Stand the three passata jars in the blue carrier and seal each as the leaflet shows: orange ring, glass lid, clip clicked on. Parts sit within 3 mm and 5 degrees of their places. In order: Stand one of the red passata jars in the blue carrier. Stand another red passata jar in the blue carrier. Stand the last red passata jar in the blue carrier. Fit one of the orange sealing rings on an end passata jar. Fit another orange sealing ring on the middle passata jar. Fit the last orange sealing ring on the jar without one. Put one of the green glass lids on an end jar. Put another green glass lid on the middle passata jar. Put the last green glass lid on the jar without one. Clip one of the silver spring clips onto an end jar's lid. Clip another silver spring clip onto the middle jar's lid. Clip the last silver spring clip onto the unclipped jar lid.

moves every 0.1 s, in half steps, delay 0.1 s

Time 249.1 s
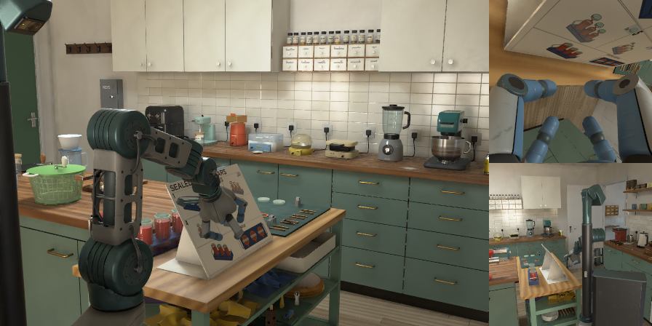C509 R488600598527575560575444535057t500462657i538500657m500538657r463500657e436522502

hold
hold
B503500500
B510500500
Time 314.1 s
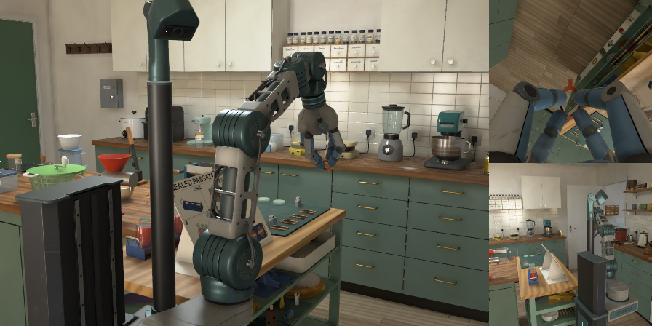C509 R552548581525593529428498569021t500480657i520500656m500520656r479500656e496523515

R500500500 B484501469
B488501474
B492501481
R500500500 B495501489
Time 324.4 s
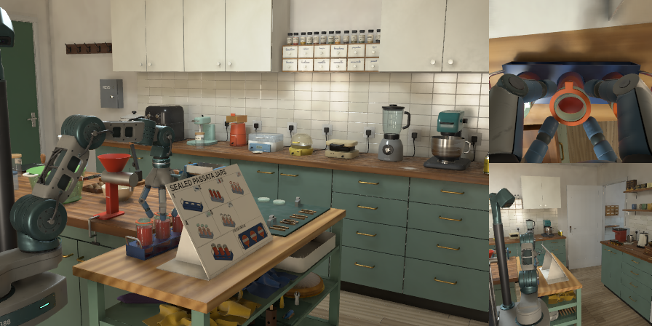C509 R429608665500600500402500481057t500463657i537500657m500539657r462500657e383534610

Rt500501500i498500500m500498500r502500500
Rt500504499i494500498m500494499r507500498
Rt500499501i501500501m500501501r499500501
Rt500495501i506500501m500505501r494500501
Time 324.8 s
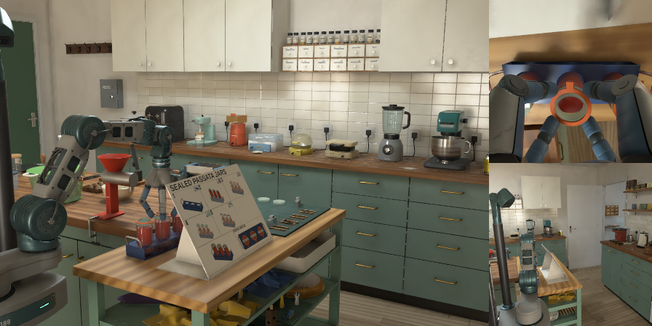C509 R429608665500600500402500481051t500465657i535500657m500535657r465500657e383534610

Rt500494501i507500501m500507501
hold
Rt500499500i502500500m500502500r498500500
hold
R500496498i499500500m500499500
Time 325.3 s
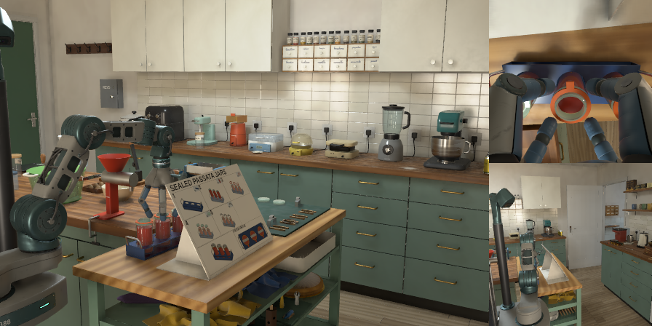C509 R429608665500600500402500481063t500459658i541500658m500542658r459500658e383534610

R500492498r501500500
R500488498
R500484500
R500486500
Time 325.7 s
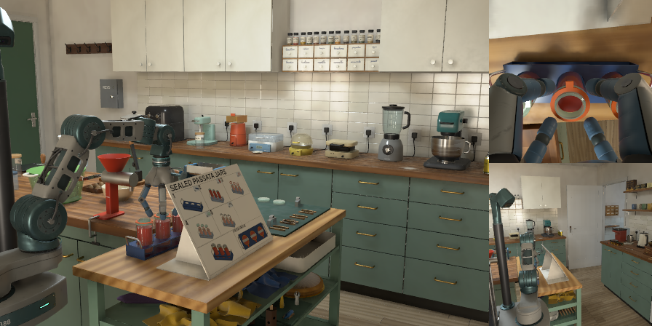C509 R430607665500600500402500481062t500459658i541500658m500541658r459500658e383533609

R500490500
hold
hold
hold
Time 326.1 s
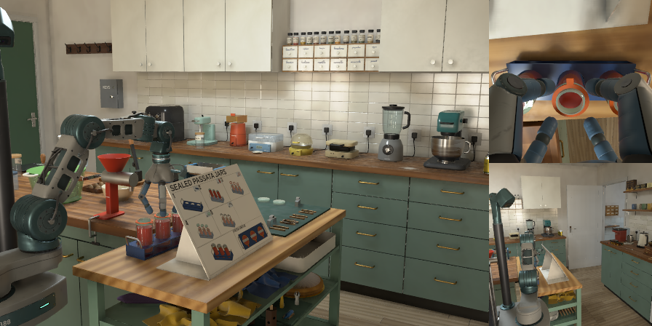C509 R430604665500600500402500481062t500459658i541500658m500541658r460500658e383533609

R498482498
R493466492t500502499i498500499m500499499r502500499
R478458477505502497500t500505498i493500498m500494498r507500498
R464456460512506492500t500501500i499500500m500499500r501500500
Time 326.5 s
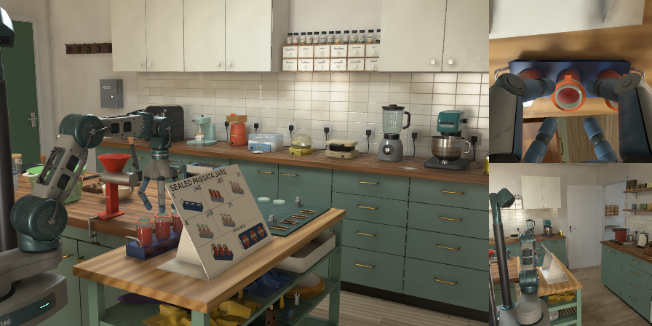C509 R429600664501600501402501481060t500460657i540500657m500540657r461500658e383533608

R447450444519510488500t500503499i496500499m500496499r505500499
R435446433524512485500t500504500i495500499m500494499r506500499e399458388
R432444428528514485500t500500501i501500500m500500501r499500500e387476380
R430444426528516485500t500498501i502500501m500502501r497500501e386498375
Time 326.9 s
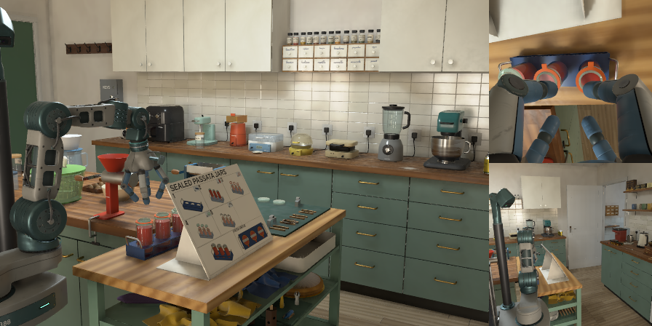C509 R417589652511598516401513490051t500465657i535500656m500535656r466500656e366523590

R437444421528518485500
R444444417528520485500
R454444410526522485500
R463444406523524487500
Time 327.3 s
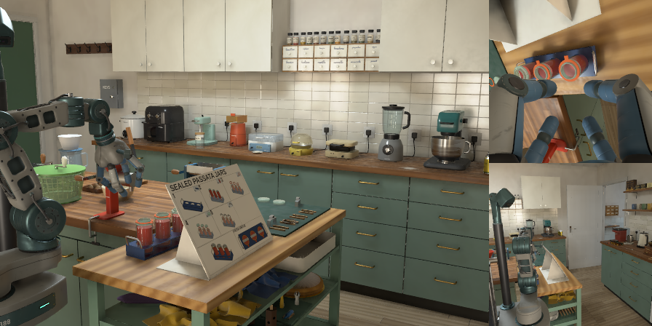C509 R404577635527590534404526508056t500462658i537500657m500538657r463500658e342527563

R480446402519526490500
R500448396514526491500
R518452396509528494500
R531458394505530495500
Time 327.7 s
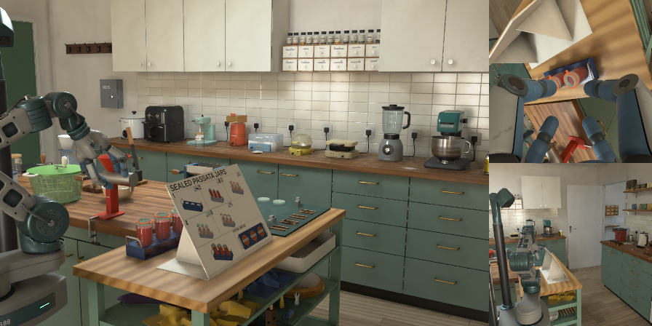C509 R401566614542581540410532530057t500462658i538500657m500538657r463500658e327543546

R543464397501532496500
R548470398499532496500
R553474397497532495500
R553480397495532497500
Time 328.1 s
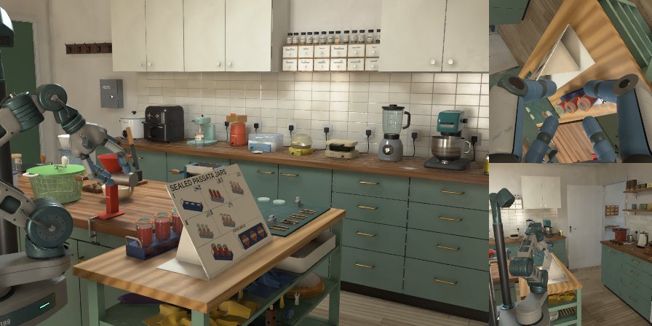C509 R410559592553579531421534550057t500462658i538500657m500538657r463500658e325548542

R551490396493532496500
R549498396493532496500
R543504393493532494500
R538512389491532494500
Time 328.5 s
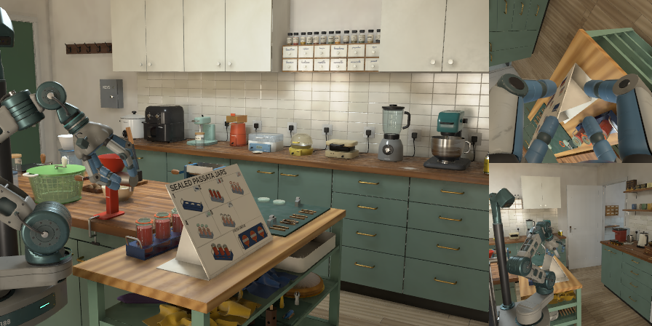C509 R421557570561578515435538566057t500462658i538500657m500538657r463500658e324547545

R528522389491530496500
R519530390491530496500
R512536388489528496500
R505538393489524496500e493516523
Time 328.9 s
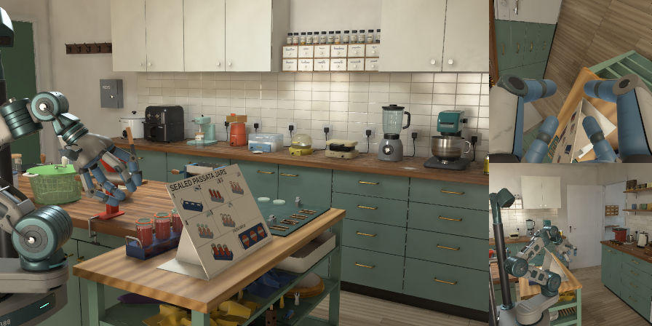C509 R426562549564577499450543575057t500462658i538500657m500538657r463500658e322549550

R500534406490520498500e494514509
R497530420492516498500
R496520442494512499500
R496510460
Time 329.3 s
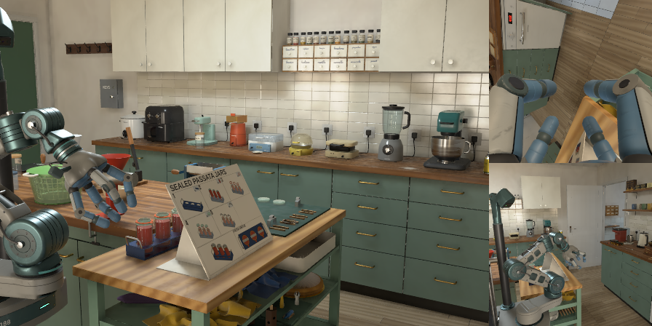C509 R426570527565575484462549579057t500462658i538500657m500538657r463500658e320552552

R498504479
hold
hold
hold
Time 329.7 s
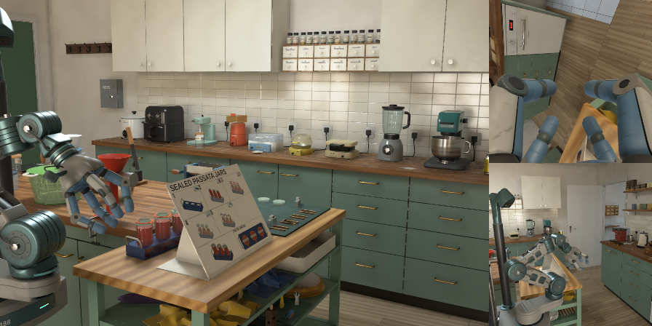C509 R426571523565574483464550579057t500462658i538500657m500538657r463500658e320552551

R500500500500502500500
B504500500
R500500500 B511500500
B519500501
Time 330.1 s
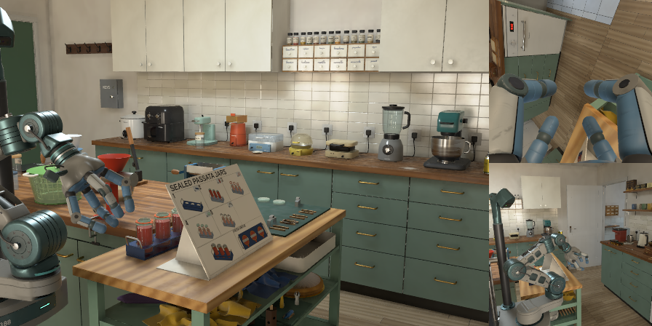C509 R426571523565574482465550579057t500462658i538500657m500538657r463500658e321553551

B527500501
B534500502
B541500502
B547500503
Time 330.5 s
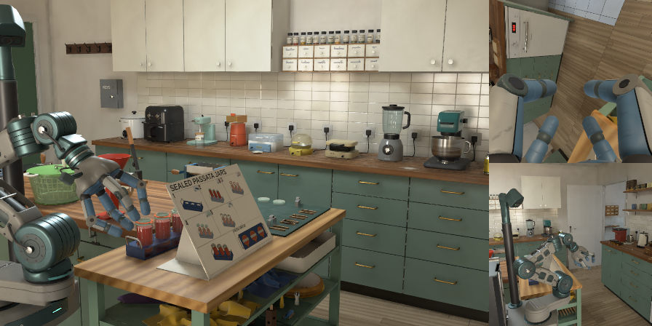C509 R438571516565574482464550579057t500462658i538500657m500538657r463500658e330553545

B552500503
B557500503
B562500503
B565500503
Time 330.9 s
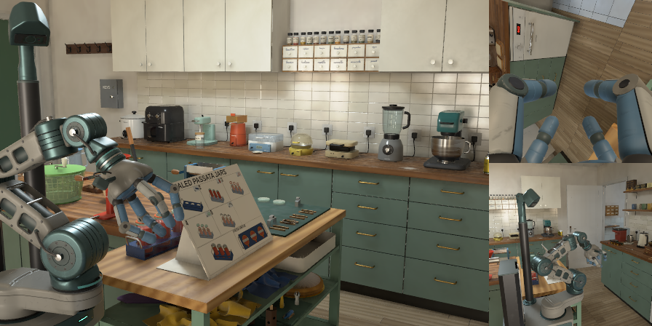C509 R459571505565574483464550579057t500462658i538500657m500538657r463500658e350552534

B567500503
B568501504
B569501504
B569500501
